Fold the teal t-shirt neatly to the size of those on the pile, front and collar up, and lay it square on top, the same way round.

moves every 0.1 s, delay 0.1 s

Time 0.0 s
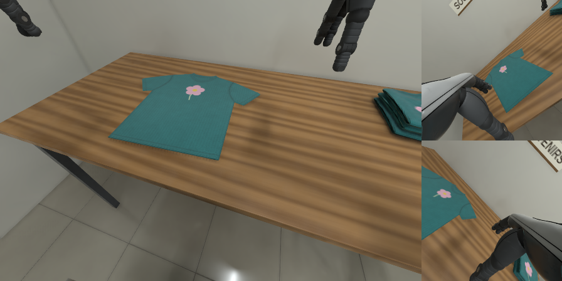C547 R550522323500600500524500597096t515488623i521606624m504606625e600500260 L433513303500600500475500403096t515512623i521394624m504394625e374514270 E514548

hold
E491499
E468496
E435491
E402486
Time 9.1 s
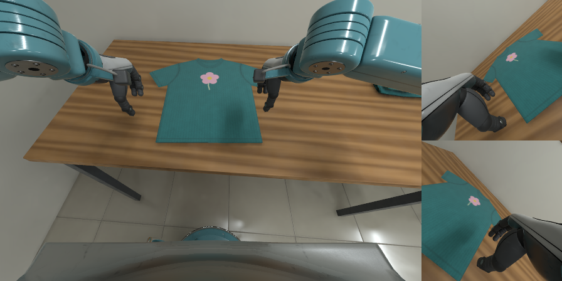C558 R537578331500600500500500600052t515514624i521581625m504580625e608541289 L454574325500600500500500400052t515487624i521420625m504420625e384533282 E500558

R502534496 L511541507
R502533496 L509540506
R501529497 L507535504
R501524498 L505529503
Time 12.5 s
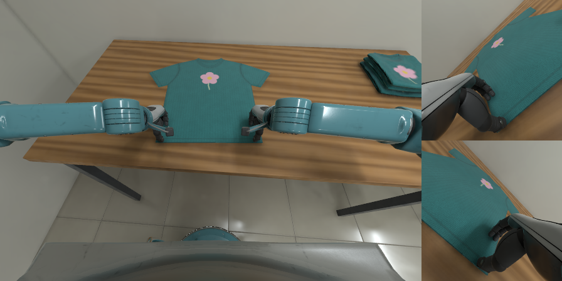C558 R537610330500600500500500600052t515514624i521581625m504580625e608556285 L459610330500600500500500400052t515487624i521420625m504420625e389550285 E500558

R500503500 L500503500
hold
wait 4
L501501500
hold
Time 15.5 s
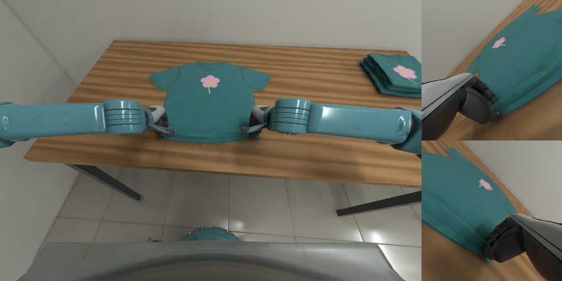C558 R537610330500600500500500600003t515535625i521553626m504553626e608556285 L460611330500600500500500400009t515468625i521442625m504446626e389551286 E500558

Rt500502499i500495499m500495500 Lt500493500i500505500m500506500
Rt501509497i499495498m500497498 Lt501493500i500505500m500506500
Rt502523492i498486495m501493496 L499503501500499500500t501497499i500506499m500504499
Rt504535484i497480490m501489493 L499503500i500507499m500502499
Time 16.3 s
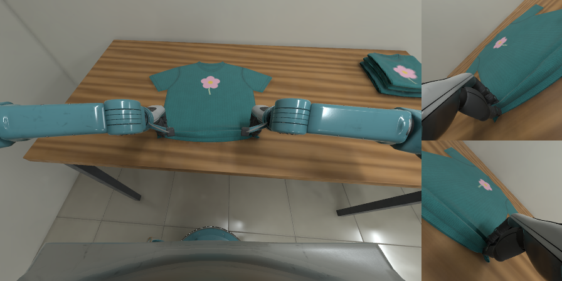C558 R537610330500600500500500600000t515537625i521550625m503547624e608556285 L460610330500600501500501400000t514465626i520450625m505451626e389551286 E500558

Ri497477488
hold
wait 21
R500498500 L499499500
R500493499 L499494500
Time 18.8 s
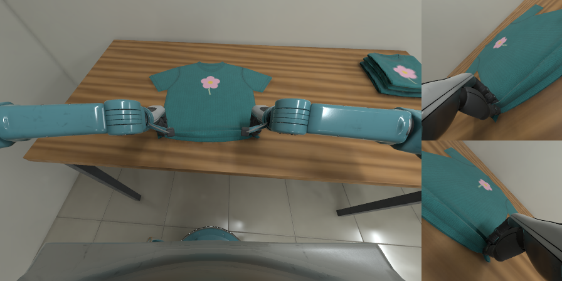C558 R537610330500600500500500600000t515537625i521550626m503546624e608556285 L460610330500600500500500400000t514462625i521449626m505451626e389551285 E500558

R500485499 L499485499
R501478498 L500478498
R500475498 L500475498e498485502
R500475498 L500475498
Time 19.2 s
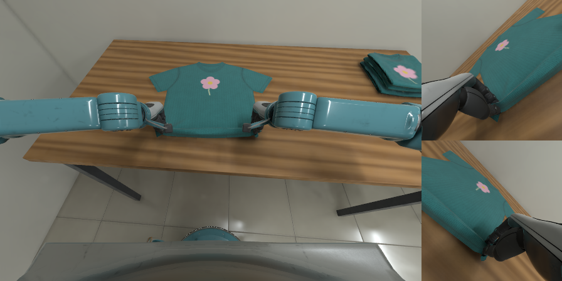C558 R538603330500600500500500600000t515537625i521550626m503546624e609552286 L459604329500600500500500400000t514462625i521449626m505451626e388546286 E500558

R500474498 L500474498
R500473498e501484503 L500473498
R500474498 L500474497
R500474498 L500474498
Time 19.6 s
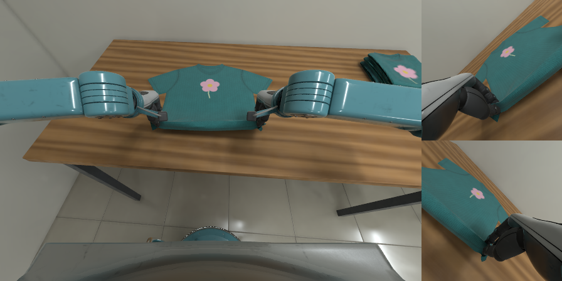C558 R537592329500600501500499600000t515537625i521550626m503546624e609546287 L459592329500600501500501400000t514462625i521449626m505451626e388541286 E500558

R500474497 L500474498
R500474498 L500474498
R500475498 L500475498
R500477498 L500477498
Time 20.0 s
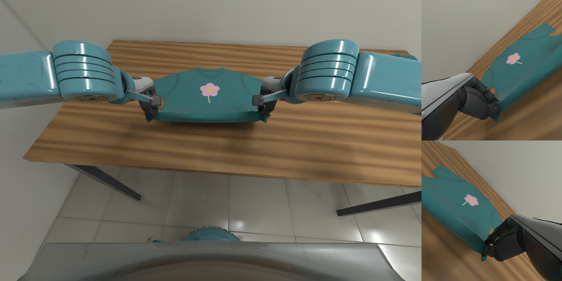C558 R537581328500600500500500600000t515537625i521550626m503546624e609541288 L459581328500600500500500400000t514462625i521449626m505451626e387536286 E500558

R500482498 L500482498e500488500
R500488499 L501488499
R500494500 L500494499
L500498500
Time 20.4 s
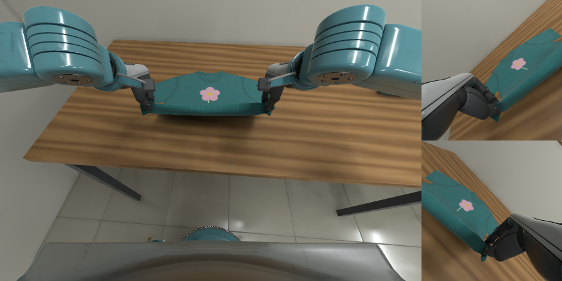C558 R537574327500600500500500600000t515537625i521550626m503546624e609539288 L460574327500600500500500400000t514462625i521449626m505451626e388532286 E500558

hold
hold
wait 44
R500496499 L500496499
R500492498 L500492498
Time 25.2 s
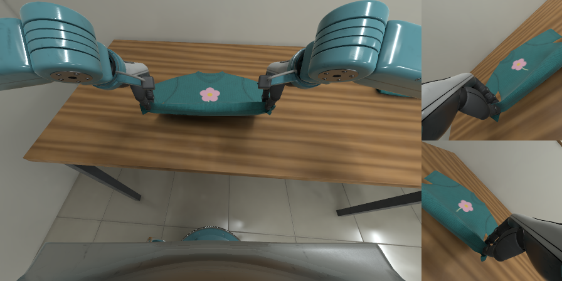C558 R537574327500600500500500600000t515537625i521550626m503546624e609538288 L459574327500600500500500400000t514462625i521449626m505451626e388532286 E500558

R500488497 L500488497
R500485496 L500485497
R500480495e500486501 L500480496
R500476495 L500476494
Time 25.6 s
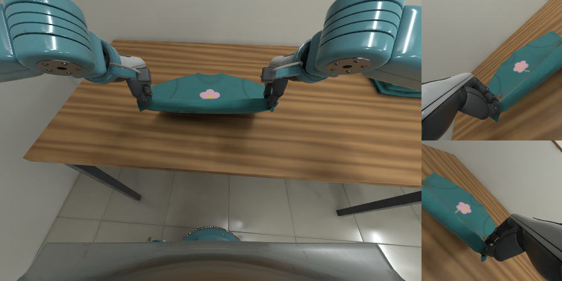C558 R537568326500600500500500600000t515537625i521550626m503546624e608535289 L460568326500600501500501400000t514462625i521449626m505451626e388529286 E500558

R500473494 L500473494
R500472494 L500472494
R500471494e499480499 L500472494e502482499
R500471494e500475497 L500471493
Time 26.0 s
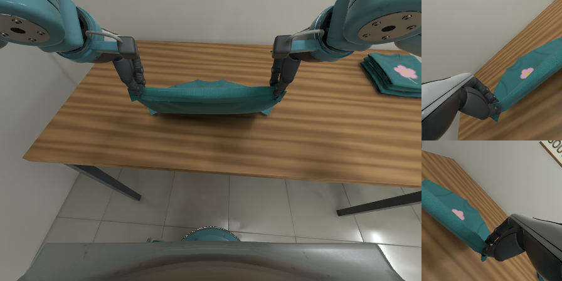C558 R537556323500600500500500600000t515537625i521550626m503546624e608527289 L459556323500600501500501400000t514462625i521449626m505451626e389522286 E500558

R500471493e500472495 L500471493
R500472493e502472493 L500472493
R500472494e500475494 L500472494
R500471494e500476492 L500471494
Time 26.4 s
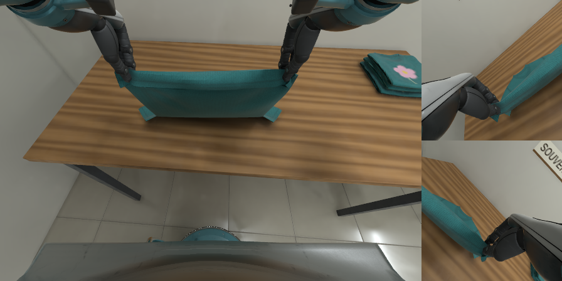C558 R537544320500600500500500600000t515537625i521550626m503546624e607515286 L459544320500600501500501400000t514462625i521449626m505451626e390516285 E500558

R500471493e499475491 L500471493e502477493
R500471493e498478492 L500471493e502477492
R500472493e498478490 L500471494e502478492
R500471494e498478490 L500472494e503477490
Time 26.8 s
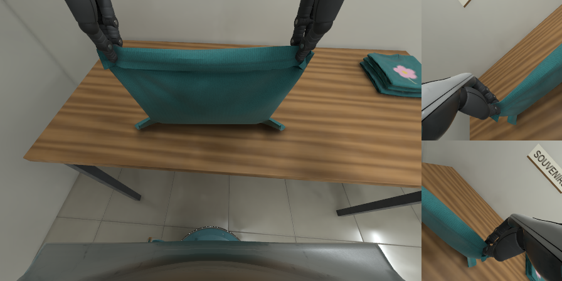C558 R537531317500600500500500600000t515537625i521550626m503546624e606505283 L459531317500600500500500400000t514462625i521449626m505451626e391506282 E500558

R500471493e497479490 L500471493e503477489
R500471493e497478488 L500471493e503477487
R500472494e497478486 L500472494e504480489
R500472494e497478485 L500472494e505481489
